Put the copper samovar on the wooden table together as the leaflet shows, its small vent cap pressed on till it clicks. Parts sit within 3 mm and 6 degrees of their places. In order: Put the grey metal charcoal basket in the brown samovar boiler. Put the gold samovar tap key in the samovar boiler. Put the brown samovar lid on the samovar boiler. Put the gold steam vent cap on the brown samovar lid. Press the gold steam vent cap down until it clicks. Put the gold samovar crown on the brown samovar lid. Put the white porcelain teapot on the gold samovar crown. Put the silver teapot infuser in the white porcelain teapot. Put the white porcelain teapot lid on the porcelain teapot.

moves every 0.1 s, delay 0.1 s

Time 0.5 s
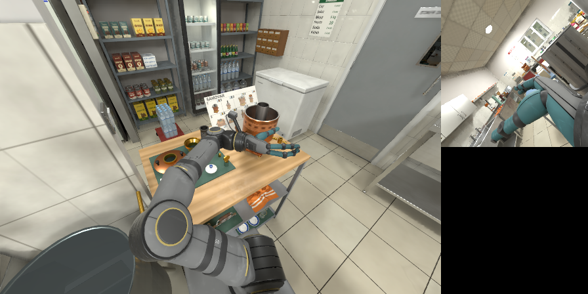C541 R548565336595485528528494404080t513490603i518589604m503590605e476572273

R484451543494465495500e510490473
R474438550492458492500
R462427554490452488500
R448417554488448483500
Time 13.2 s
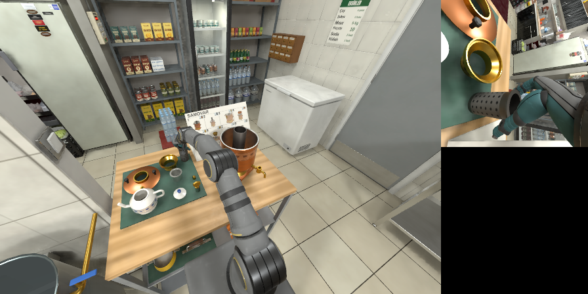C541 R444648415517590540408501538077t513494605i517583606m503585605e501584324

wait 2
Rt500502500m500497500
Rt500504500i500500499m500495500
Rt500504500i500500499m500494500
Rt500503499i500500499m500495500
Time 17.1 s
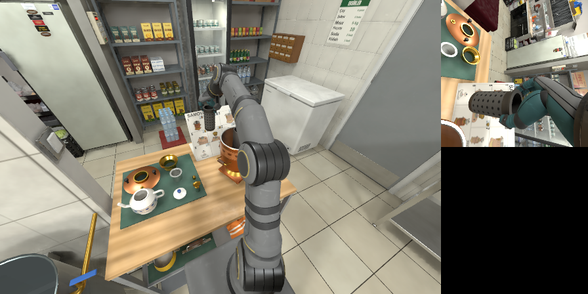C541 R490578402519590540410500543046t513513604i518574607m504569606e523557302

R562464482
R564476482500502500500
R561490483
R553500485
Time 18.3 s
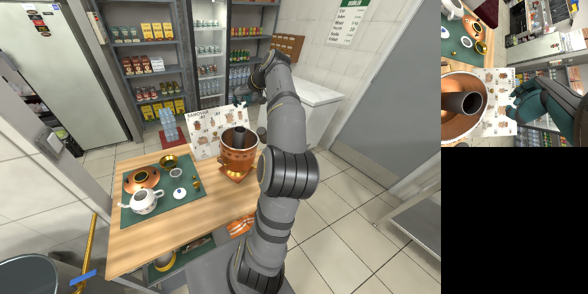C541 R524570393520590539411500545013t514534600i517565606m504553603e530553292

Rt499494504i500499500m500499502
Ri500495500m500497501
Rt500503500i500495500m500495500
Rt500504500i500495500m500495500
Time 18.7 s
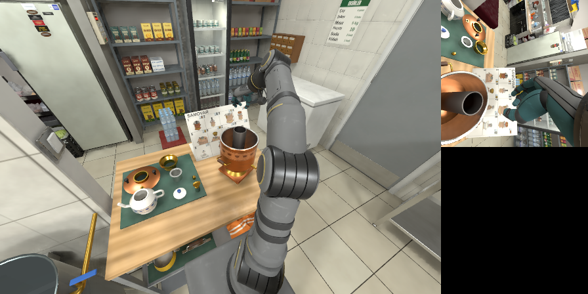C541 R524570393520590539411500545021t513526605i517568605m504552605e530553292

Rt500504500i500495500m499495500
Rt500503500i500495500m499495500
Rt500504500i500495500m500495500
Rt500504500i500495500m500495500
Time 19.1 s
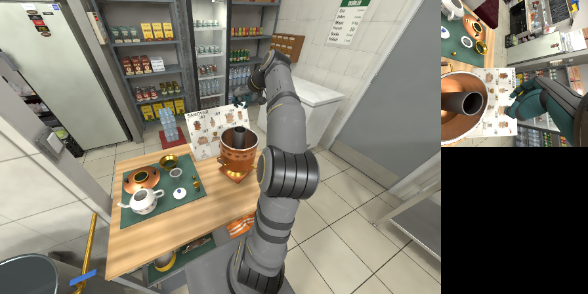C541 R524570393520590539411500545011t513530604i517562605m503546605e530553292

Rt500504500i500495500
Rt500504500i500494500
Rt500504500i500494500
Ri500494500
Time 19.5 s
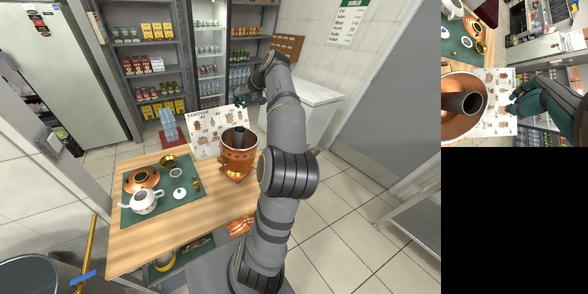C541 R524570393520590539411500545001t513535605i517556606m503542606e530553292

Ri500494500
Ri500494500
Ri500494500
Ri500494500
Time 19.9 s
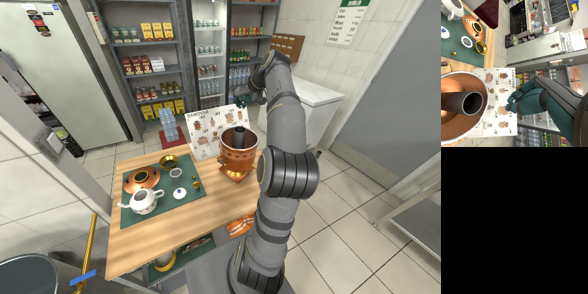C541 R524570393520590539411500545000t513537605i517548606m503542606e530553292

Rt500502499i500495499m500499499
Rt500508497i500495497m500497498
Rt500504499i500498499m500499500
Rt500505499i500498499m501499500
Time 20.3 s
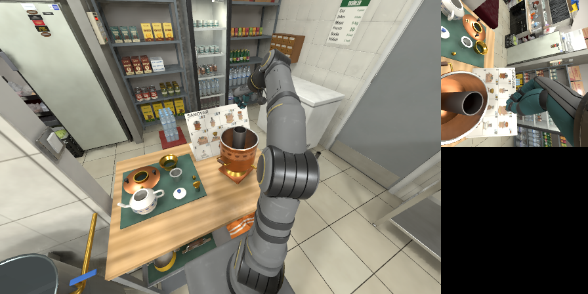C541 R524570393520590539411500545000t513537604i518545605m503541605e530553292

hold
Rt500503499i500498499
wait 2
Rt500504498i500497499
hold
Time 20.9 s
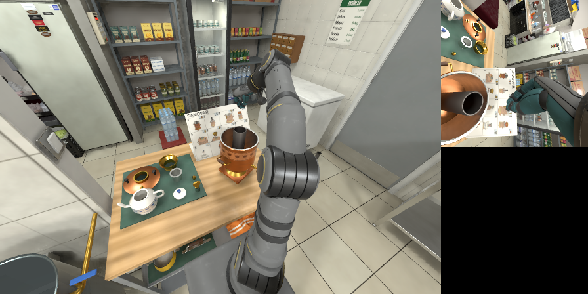C541 R524570393520590539411500545000t513537604i518546605m504542606e530553292

hold
Rt500504499
B500497500
B499492500
B498486500
B498480500
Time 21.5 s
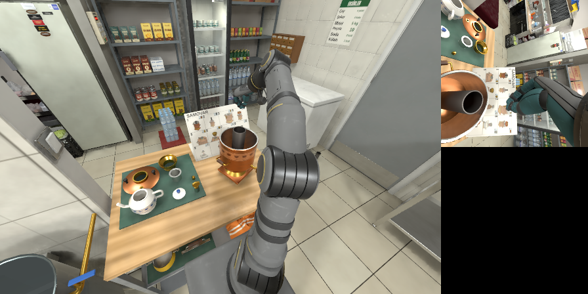C541 R524570393520590539411500545000t513537604i518546605m504542606e531553292

B498474499
B497468499
B496463499
B495457500
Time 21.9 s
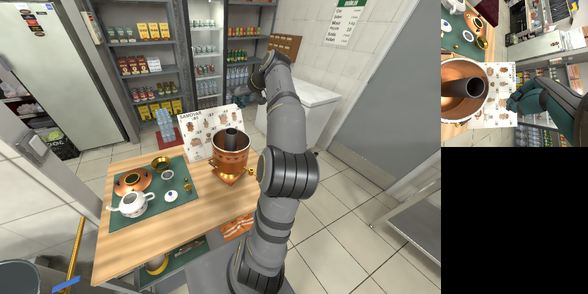C541 R524570393520590539411500545000t513537604i518546605m504542606e531553292

B495452500
B495447499
B495443499
B494439499
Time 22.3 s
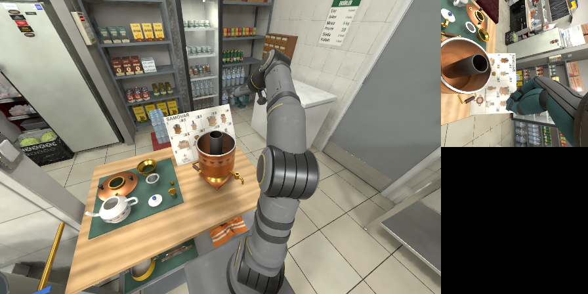C541 R524570393520590539411500545000t513537604i518546605m504542606e531553292

B493435499
B493431499
B493428499
B493426499
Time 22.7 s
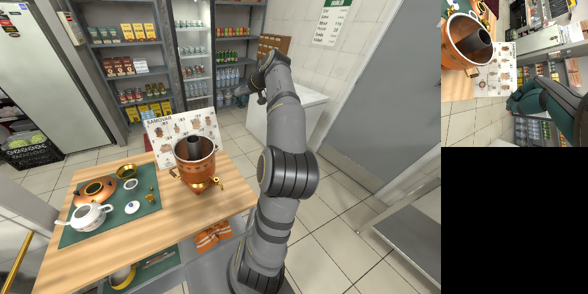C541 R524570393520590539411500545000t513537604i518546605m504542606e527553291

B492424499
B492421499
B492420499
B492419499
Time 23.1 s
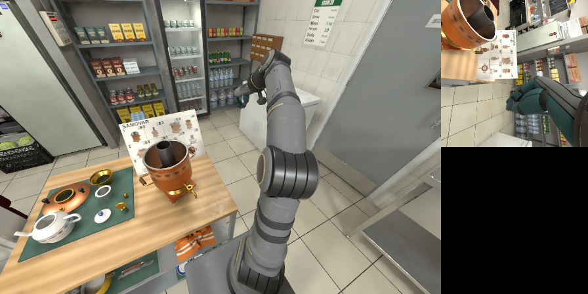C541 R524570393520590539411500545000t513537604i518546605m504542606e527553291

B491419498
B491419498
B492420499
B493421499
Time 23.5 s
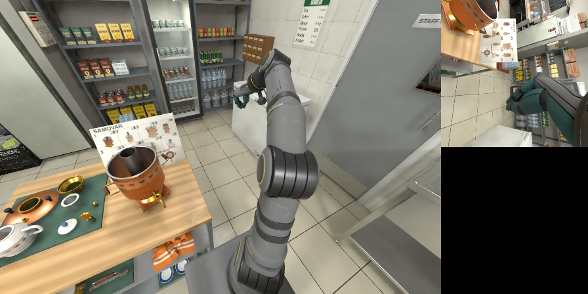C541 R524570393520590539411500545000t513537604i518546605m504542606e530553292

B492423499
B492425499
B493427499
B493429499
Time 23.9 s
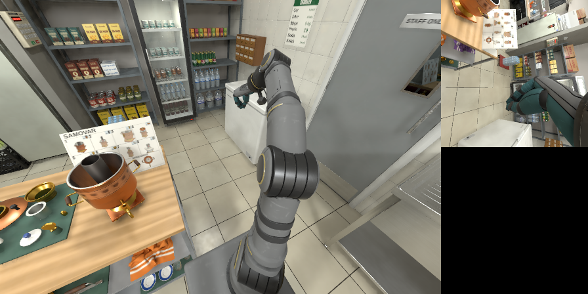C541 R524570393520590539411500545000t513537604i518546605m504542606e530553292

B493432499
B493436499
B494441499
B495445499
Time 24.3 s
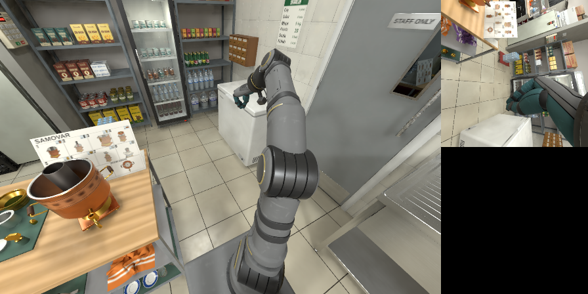C541 R524570393520590539411500545000t513537604i518546605m504542606e530553292

B495450499
B495455499
B496460500
B497465500
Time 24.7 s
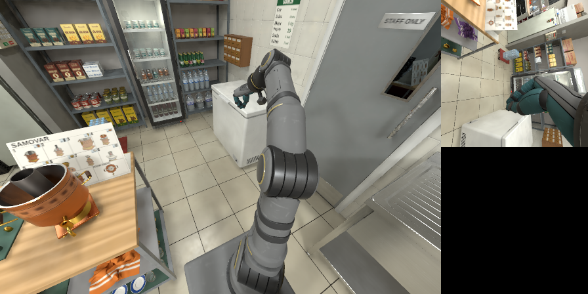C541 R524570393520590539411500545000t513537604i518546605m504542606e530553292

B497471500
B497477499
B498483499
B499488500
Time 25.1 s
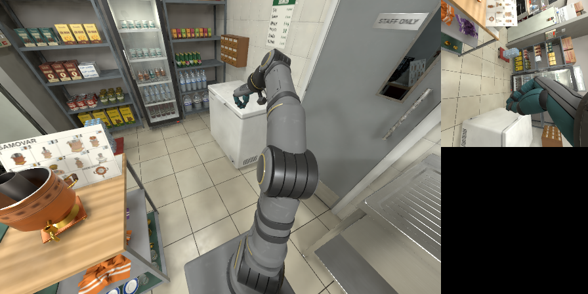C541 R524570393520590539411500545000t513537604i518546605m504542606e530553292

hold
B503499498
B508500494
B514500490
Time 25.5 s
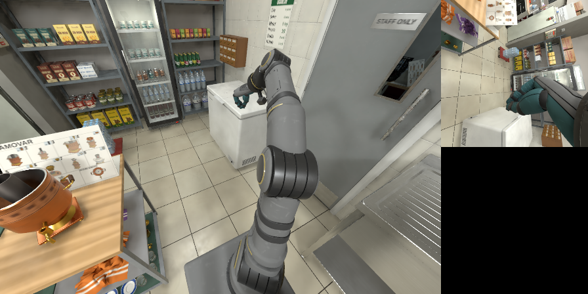C541 R524570393520590539411500545000t513537604i518546605m504542606e530553292

B520499486
B526499482
B532498478
B537498473
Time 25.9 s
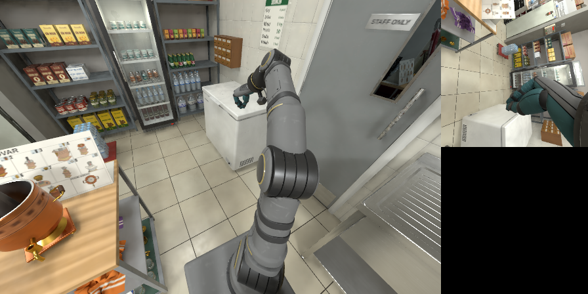C541 R524570393520590539411500545000t513537604i518546605m504542606e530553293

B543497469
B548496465
B554496462
B558495459
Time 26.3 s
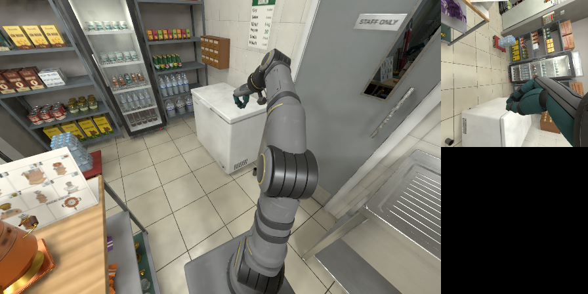C541 R524570393520590539411500545000t513537604i518546605m504542606e530553293

B562495456
B566494453
B570494450
B573494448
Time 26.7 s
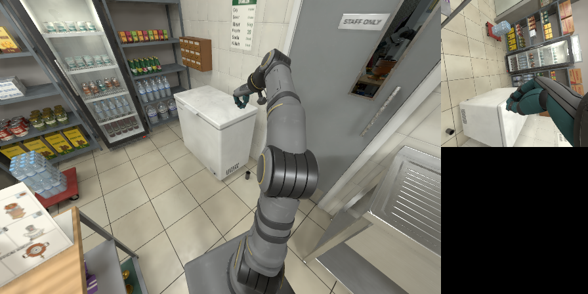C541 R524570393520590539411500545000t513537604i518546605m504542606e531553289

B575494447
B577493445
B579493444
B580492443
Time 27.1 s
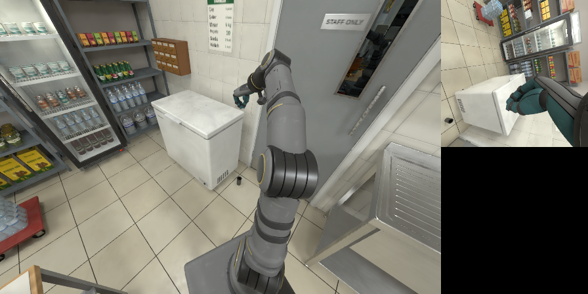C541 R524570393520590539411500545000t513537604i518546605m504542606e531553292

B580492443
B581492442
B581493442
B580493443
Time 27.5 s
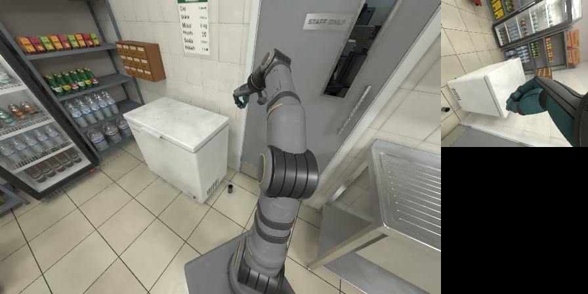C541 R524570393520590539411500545000t513537604i518546605m504542606e531553292

B578493444
B576493445
B574493447
B572494449
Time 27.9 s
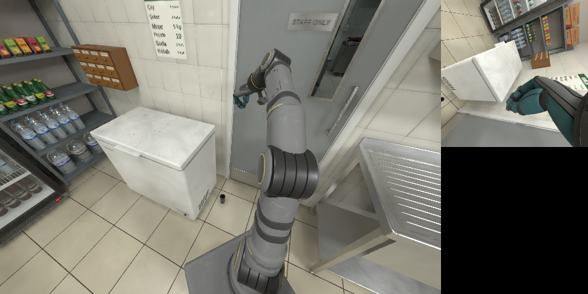C541 R524570393520590539411500545000t513537604i518546605m504542606e531553292

B569494451
B565495454
B561495457
B557496459
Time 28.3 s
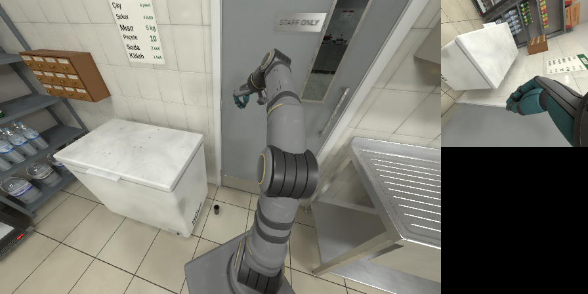C541 R524570393520590539411500545000t513537604i518546605m504542606e531553292

B552496462
B547496466
B542497471
B536498475
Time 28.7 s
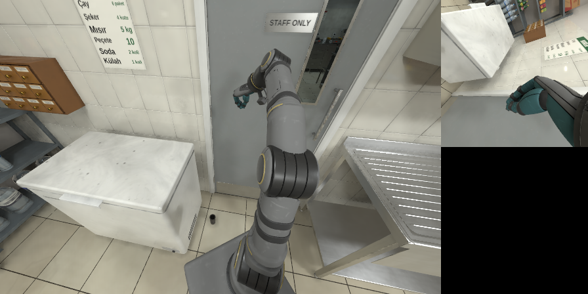C541 R524570393520590539411500545000t513537604i518546605m504542606e531553290

B530498478
B524498482
B519499487
B512500492
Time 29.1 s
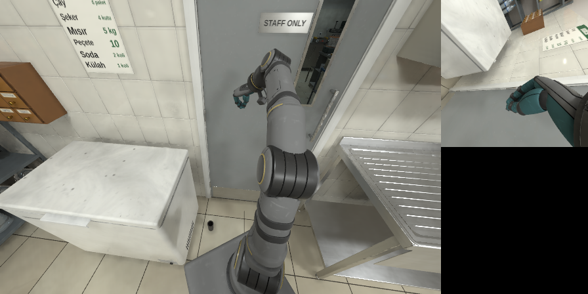C541 R524570393520590539411500545000t513537604i518546605m504542606e530553292

R500499499 B506500496
hold
hold
hold
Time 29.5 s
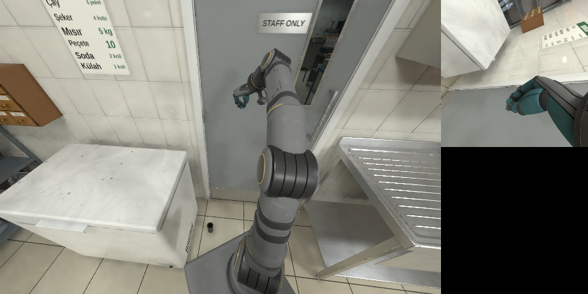C541 R524570393520590539411500545000t513537604i518546605m504542606e530553292

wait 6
R500501501
R500503501e500503500
R500507501e500507500
R500511500e500512500
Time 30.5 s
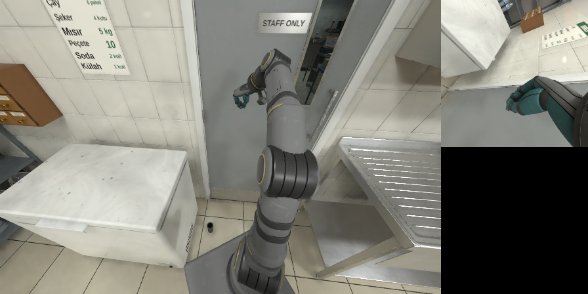C541 R524570393520590539411500545000t513537604i518546605m504542606e530554292

R500516500e500517500
R500520500e500521500
R500525500e500525500
R500529501e500528500
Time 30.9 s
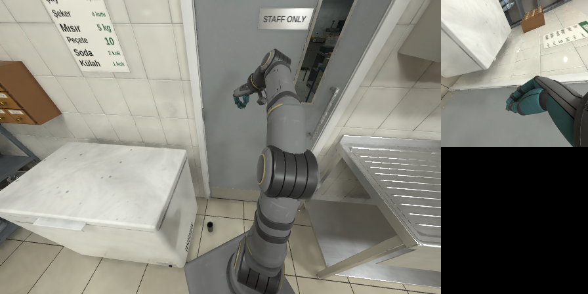C541 R524570393520590539411500545000t513537604i518546605m504542606e530553292

R500533501e500529499
R500535501e499529498
R500533500e500529498
R500531500e500529499
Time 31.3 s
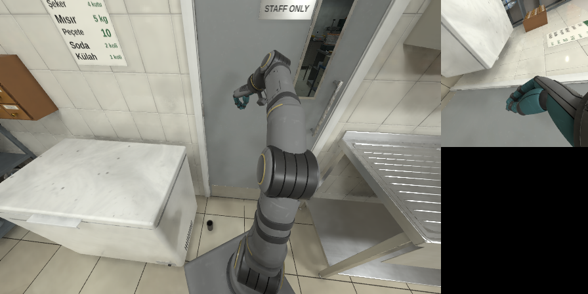C541 R524572393520590539411500545000t513537604i518546605m504542606e530554292

R500530500e500529500
R500529501e500529500
R500529501e500529500
R500528501e500529500
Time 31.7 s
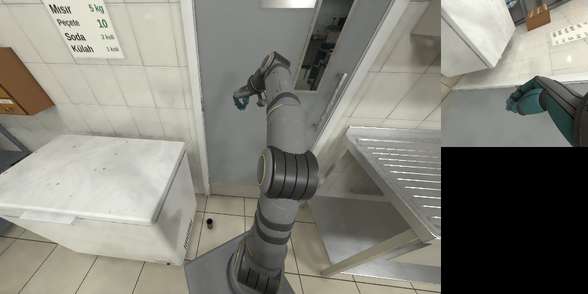C541 R524572393520590539411500545000t513537604i518546605m504542606e530554292

R500529500e500529500
R500528500e500529500
R500530500e500529500
R500529500e500529500
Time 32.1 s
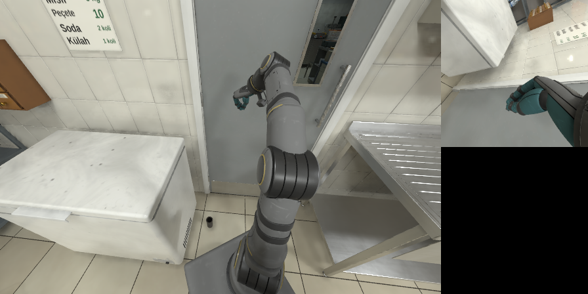C541 R524572393520590539411500545000t513537604i518546605m504542606e530554292

R500529501e500529500
R500528501e500529500
R500528501e500529501
R500530500e500529500
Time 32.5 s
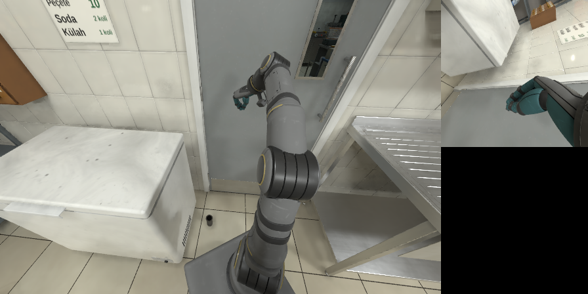C541 R524572393520590539411500545000t513537604i518546605m504542606e530554292

R500529500e500530500
R500529500e500530500
R500530500e500530500
R500530501e500530500
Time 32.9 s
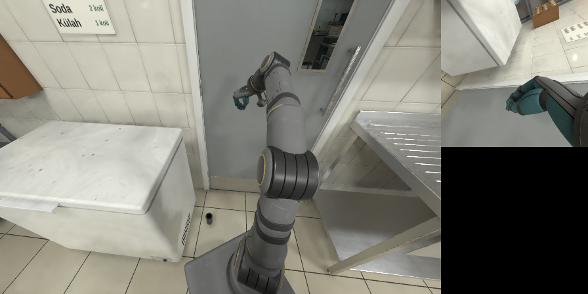C541 R524572393520590539411500545000t513537604i518546605m504542606e530553292

R500529501e500530500
R500530501e500529500
R500529500e500529500
R500529500e500529500
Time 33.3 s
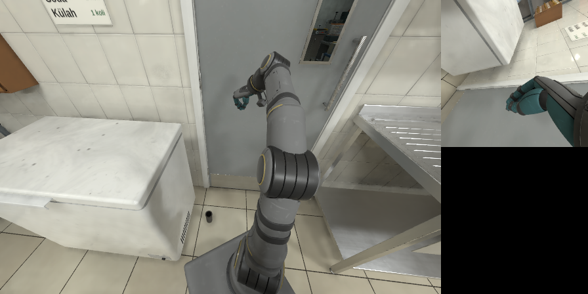C541 R524572393520590539411500545000t513537604i518546605m504542606e530554292

R500529500e500529500
R500528500e500529501
R500529501e500529500
R500528501e500529500
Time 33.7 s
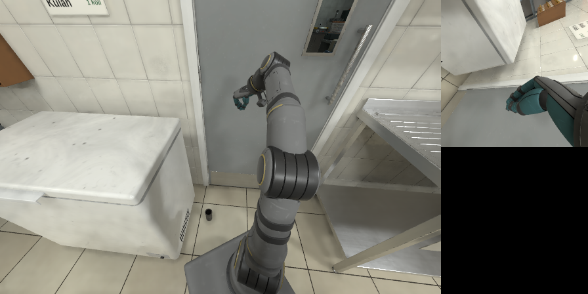C541 R524572393520590539411500545000t513537604i518546605m504542606e530554291

R500529501e500529500
R500528500e500529500
R500529500e500529500
R500529500e500529500
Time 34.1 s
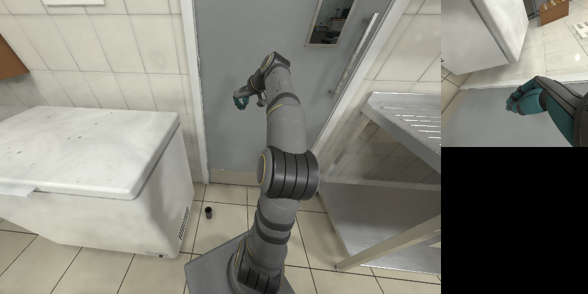C541 R524572393520590539411500545000t513537604i518546605m504542606e530553292

R500529500e500529500
R500529501e500529500
R500528501e500529500
R500528501e500529500
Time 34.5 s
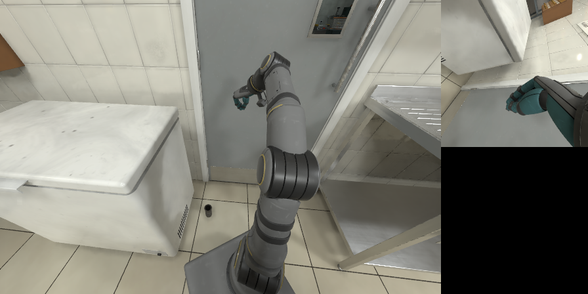C541 R524572393520590539411500545000t513537604i518546605m504542606e530553291

R500528500e500529500
R500526500e500530501
R500522500e501530502
R500517500e501524502
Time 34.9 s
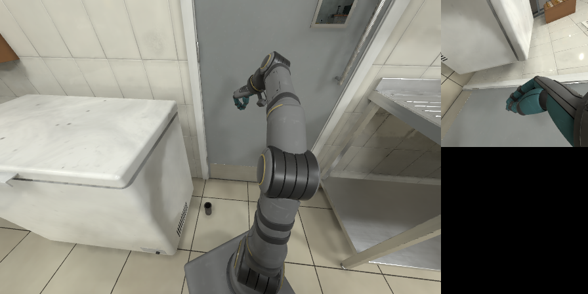C541 R524571393520590539411500545000t513537604i518546605m504542606e530554292

R500513501e500517502
Re500509501
R500505501
hold
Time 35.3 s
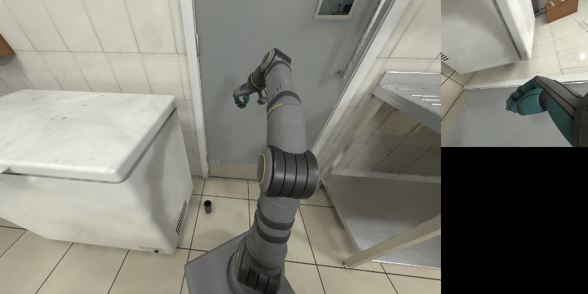C541 R524570393520590539411500545000t513537604i518546605m504542606e530553292

hold
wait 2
R500502500
R500506500e500506500
R500513500e500513500
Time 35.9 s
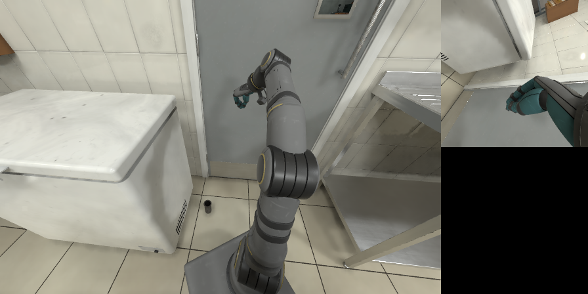C541 R524570393520590539411500545000t513537604i518546605m504542606e530553292

R500521500e500522500
R500529500e500527499
R500535500e499529498
R500535501e500530498
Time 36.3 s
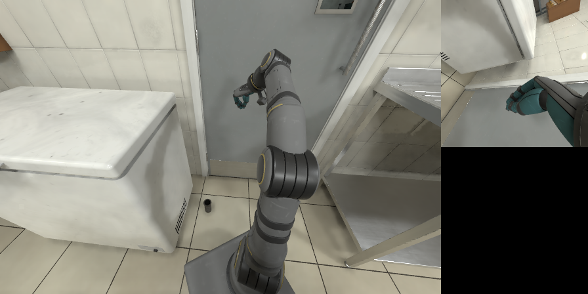C541 R524571392520590539411500545000t513537604i518546605m504542606e530554292

R500533501e500530499
R500532501e500530499
R500531500e500530500
R500530500e500530500
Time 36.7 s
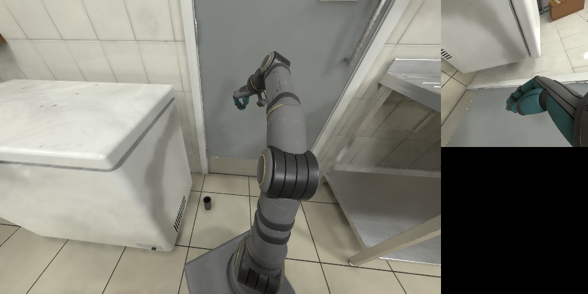C541 R524572393520590539411500545000t513537604i518546605m504542606e530554292

R500529500e500530500
R500529500e500530500
R500529500e500530500
R500529500e500530500
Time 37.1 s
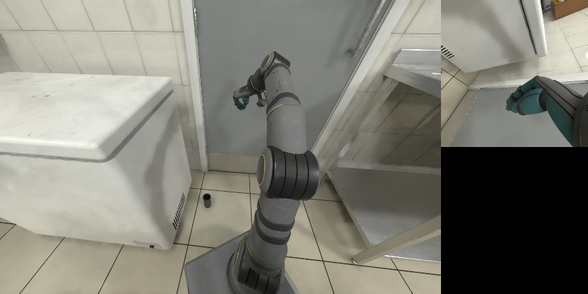C541 R524572393520590539411500545000t513537604i518546605m504542606e530554291

R500529500e500530500
R500527501e500530501
R500522501e501529503
R500514501e501521503
